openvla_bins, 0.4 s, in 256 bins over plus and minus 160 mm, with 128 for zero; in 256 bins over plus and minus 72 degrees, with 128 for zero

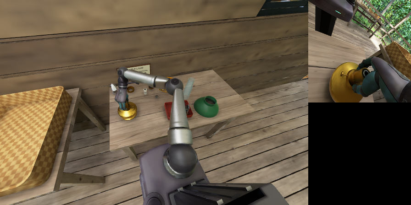R -212 21 773, 0 62 79, -21 77 -61, 43, tips 14 17 125, 24 75 126, 6 74 125, -10 43 56, -22 42 51. Base. Head -17 52. Camera 730, 0 -62 -79

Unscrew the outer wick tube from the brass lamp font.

128 127 127 127 130 131 190 129 116 128 128 140 128 128 142 128 128 126 132 127 128 130 128 128 128 128 128
